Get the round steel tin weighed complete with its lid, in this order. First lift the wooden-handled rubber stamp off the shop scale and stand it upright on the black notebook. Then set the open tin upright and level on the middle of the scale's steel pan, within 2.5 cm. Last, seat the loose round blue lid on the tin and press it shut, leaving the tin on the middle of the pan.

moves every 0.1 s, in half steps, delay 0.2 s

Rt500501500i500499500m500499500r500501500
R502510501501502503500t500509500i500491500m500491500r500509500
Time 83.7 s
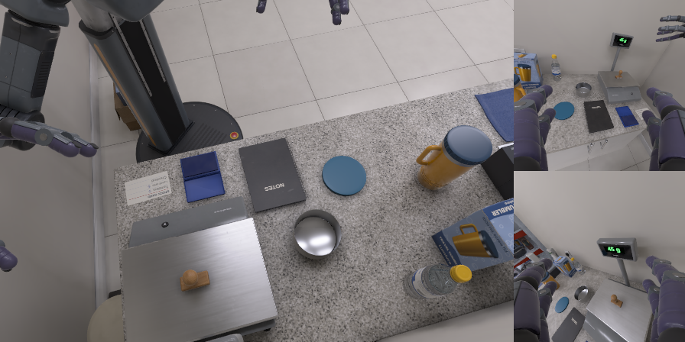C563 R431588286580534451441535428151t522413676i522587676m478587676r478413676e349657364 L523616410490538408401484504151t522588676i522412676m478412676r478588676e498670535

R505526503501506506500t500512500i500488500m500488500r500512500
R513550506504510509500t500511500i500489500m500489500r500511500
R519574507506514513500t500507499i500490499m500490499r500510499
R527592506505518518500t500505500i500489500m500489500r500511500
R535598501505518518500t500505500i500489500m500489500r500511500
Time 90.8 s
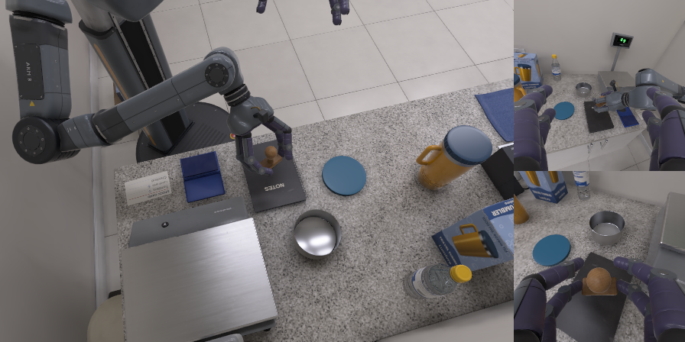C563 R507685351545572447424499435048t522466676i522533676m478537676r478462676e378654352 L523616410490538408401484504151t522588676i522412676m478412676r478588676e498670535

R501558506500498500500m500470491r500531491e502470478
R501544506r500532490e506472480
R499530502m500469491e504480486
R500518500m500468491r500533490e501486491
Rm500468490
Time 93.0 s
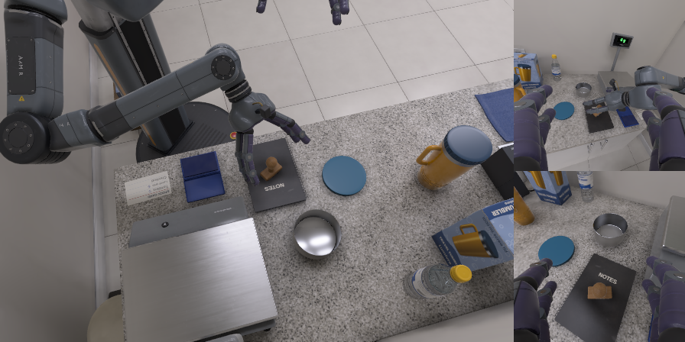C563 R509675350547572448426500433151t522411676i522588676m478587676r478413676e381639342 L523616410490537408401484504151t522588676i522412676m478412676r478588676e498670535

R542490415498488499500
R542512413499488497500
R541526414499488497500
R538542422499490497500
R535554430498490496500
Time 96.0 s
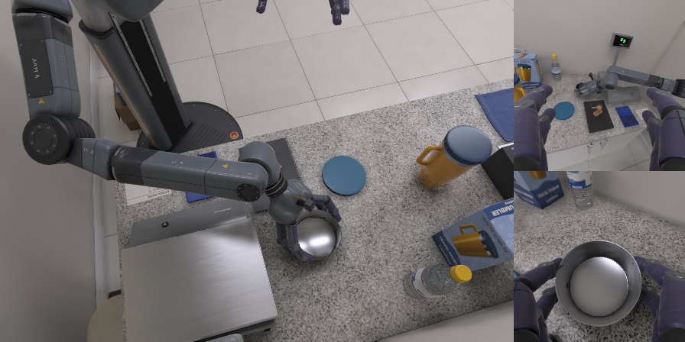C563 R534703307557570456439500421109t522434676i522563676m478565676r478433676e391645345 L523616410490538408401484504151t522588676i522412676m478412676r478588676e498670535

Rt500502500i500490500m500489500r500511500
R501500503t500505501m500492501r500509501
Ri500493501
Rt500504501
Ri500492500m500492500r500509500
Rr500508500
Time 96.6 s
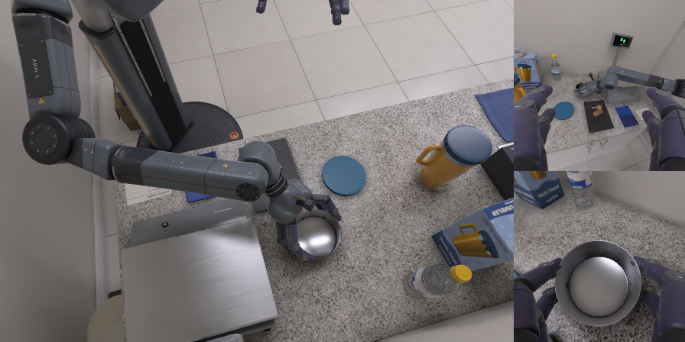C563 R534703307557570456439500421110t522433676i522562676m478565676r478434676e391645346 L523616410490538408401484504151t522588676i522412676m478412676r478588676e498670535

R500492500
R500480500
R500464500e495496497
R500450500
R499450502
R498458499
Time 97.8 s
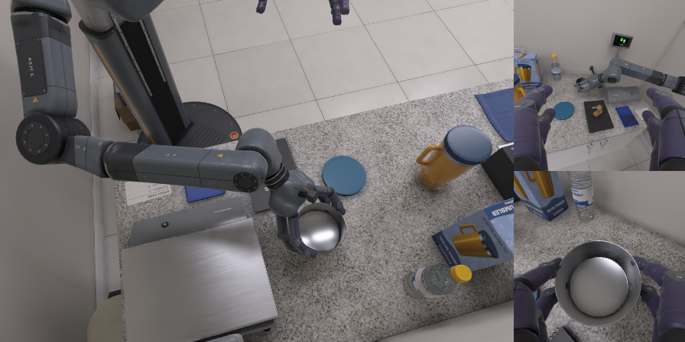C563 R534690307557570456439500421110t522433676i522561676m478564676r478434676e390642344 L523616410490538408401484504151t522588676i522412676m478412676r478588676e498670535

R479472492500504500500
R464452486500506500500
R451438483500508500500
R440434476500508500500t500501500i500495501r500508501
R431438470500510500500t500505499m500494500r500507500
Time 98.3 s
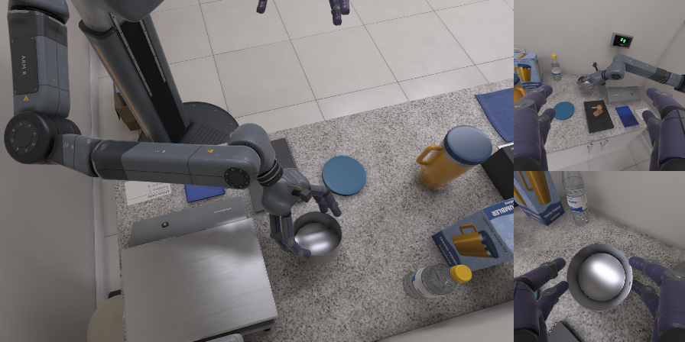C563 R528683304555569454436500423101t522436677i522556676m478560676r478438676e386639342 L523616410490538408401484504151t522588676i522412676m478412676r478588676e498670535

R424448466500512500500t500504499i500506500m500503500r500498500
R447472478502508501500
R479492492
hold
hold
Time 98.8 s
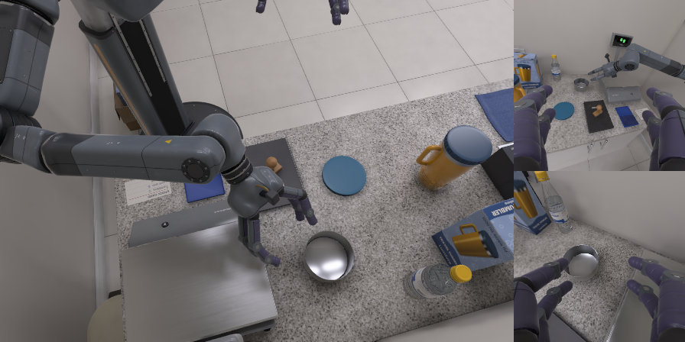C563 R512670298552569450430500428100t522440676i522559676m478559676r478440676e372629339 L522616410490537408401484504151t522588676i522412676m478412676r478588676e498670535

R502500501
R512500500500498500500t500491500i500509500m500509500r500491500
R524500499t500484500i500517500m500517500r500483500
R545502496500496500500t500477500i500524500m500524500r500478500
R564508496500494500500t500484501i500518500m500519500r500481499
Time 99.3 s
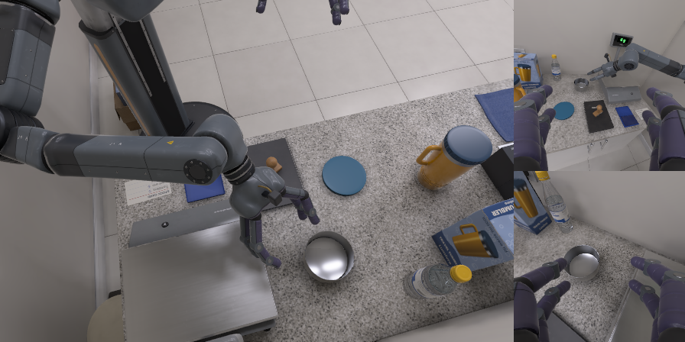C563 R514670298552570451431500428110t522435676i522564676m478565676r478435677e373630339 L522616410490538408401484504151t522588676i522412676m478412676r478588676e498670535

R570528495500494500500i500511499
R566548497498494499500t500496500i500504500
R552558497498494499500t500495499m500501500
R536558499t500497499
R522546500
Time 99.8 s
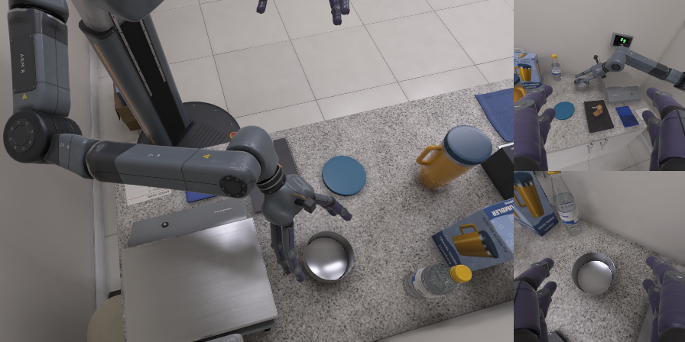C563 R531678297554570453435500424151t522414676i522588676m478587676r478413676e388637341 L523616410490538408401484504151t522588676i522412676m478412676r478588676e498670535

R513530499t500501500
R506514499498498499500
R502504501500498500500
hold
hold
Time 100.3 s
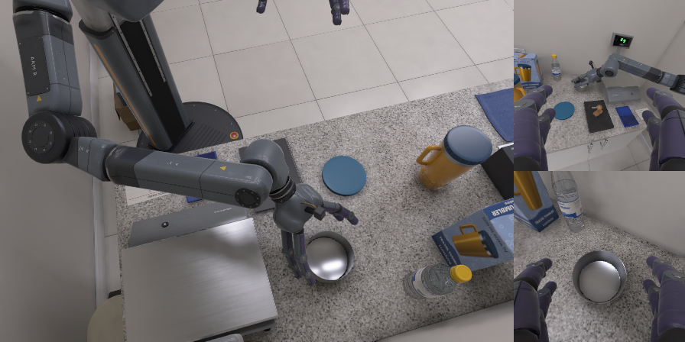C563 R536687296555569454436500423151t522412676i522588676m478588676r478413676e394640343 L523616410490538408401484504151t522588676i522412676m478412676r478588676e498670535

R505516496t500505500i500496500m500495500r500505500
R510532492i500495500r500506500
R516548489t500505500i500496500r500505500
R519556486t500503500i500496500m500496500r500505500
R516550489t500503500i500496500m500496500
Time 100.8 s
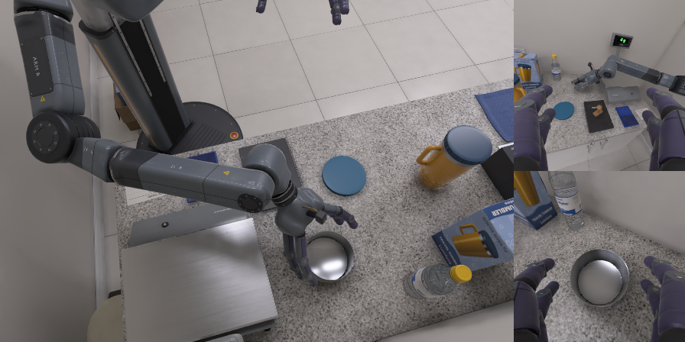C563 R537691295555570454436500423147t522417676i522583676m478583676r478418676e396641344 L523616410490538408401484504151t522588676i522412676m478412676r478588676e498670535

R509534494t500506500i500492500m500492500r500507500
R504524498t500510500i500489500m500489500r500512500
R500518500t500509500i500489500m500490500r500512500
R497510501t500507500i500489500m500490500r500512500
R500504500t500505500i500490500m500490500r500505500
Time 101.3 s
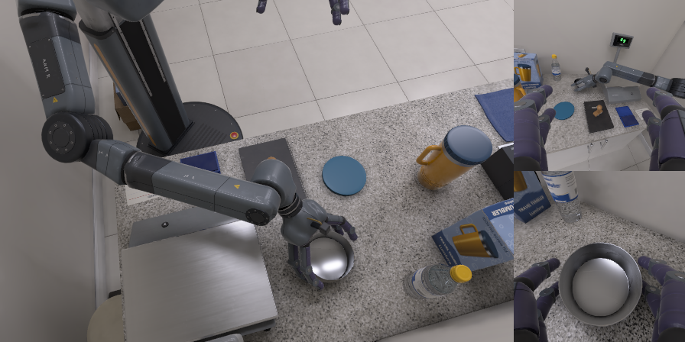C563 R540702293555570454436500423125t522427676i522572676m478572676r478430676e401645346 L523616410490538408401484504151t522588676i522412676m478412676r478588676e498670535

R500500500t500506500i500496500m500497500r500500501
Rt500507500i500502500m500502500r500499500
Rt500497500i500497500m500497500r500506500
Rt500499500i500490500m500490500r500512500
R500494500t500503501i500485501m500485501r500516501
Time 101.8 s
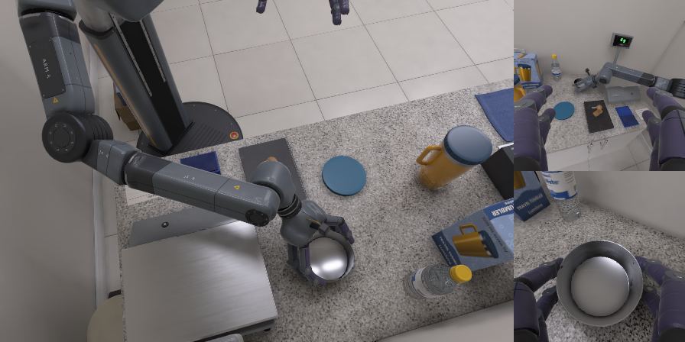C563 R540703293555570454436500423110t522436676i522565676m478567676r478434676e400645347 L523616410490538408401484504151t522588676i522412676m478412676r478588676e498670535

R500482500i500487501
R500464500r500516501
R500450500
R500448500
R500458500
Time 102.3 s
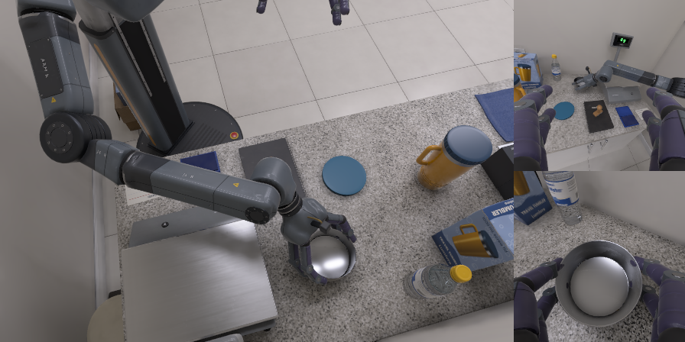C563 R540698293555570454436500423107t522434677i522561676m478563676r478435676e400644346 L523616410490538408401484504151t522588676i522412676m478412676r478588676e498670535

R500476500
hold
hold
hold
R488486500
R478472498500502500500
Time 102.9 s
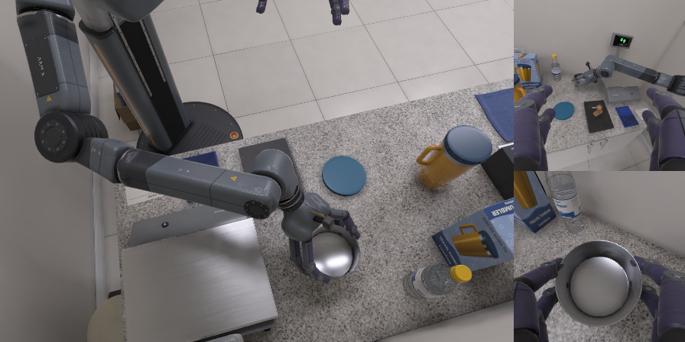C563 R540691293555570454436500423107t522434677i522561676m478563676r478435676e400641344 L523616410490538408401484504151t522588676i522412676m478412676r478588676e498670535

R460452491500506500500
R447438490500508500500
R433430486500510500500e443476485
R426436486500510500500
R416446482500510500500
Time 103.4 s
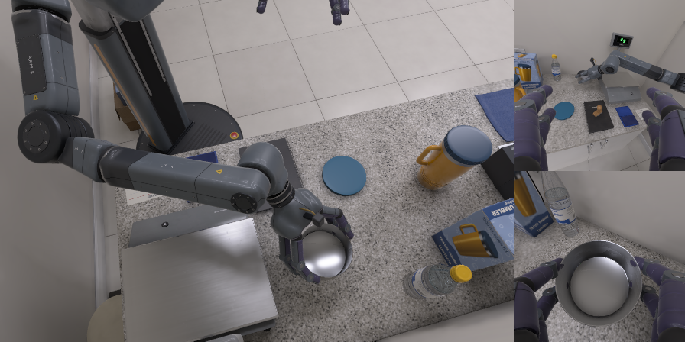C563 R531680291553569451433500426107t522434677i522561676m478563676r478435676e389637341 L523616410490538408401484504151t522588676i522412676m478412676r478588676e498670535

R409460479502512501500
R404472479502514501500
R401482480502516501500
R400492479499516502500
R400496479499516502500
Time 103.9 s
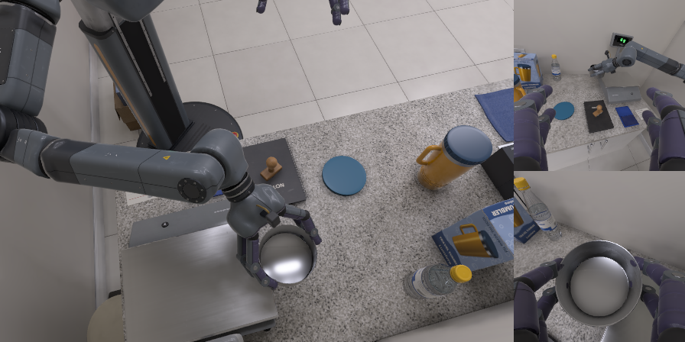C563 R507668286548569446425500434107t522434677i522561676m478563676r478435676e368625338 L523616410490537408401484504151t522588676i522412676m478412676r478588676e498670535

R400500479502516501500
R400500479502518501500
R406504480502518501500
R414508483502516501500
R427516484502510501500
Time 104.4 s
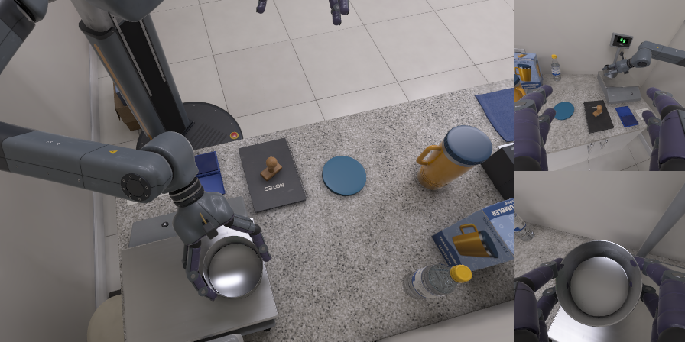C563 R482668280540569439416500445107t522434677i522561676m478563676r478435676e352609340 L523616410490537408401484504151t522588676i522412676m478412676r478588676e498670535

R440522486499504502500
R459532493501502503500
R479532496
R492528497502502501500
R497518501500502500500
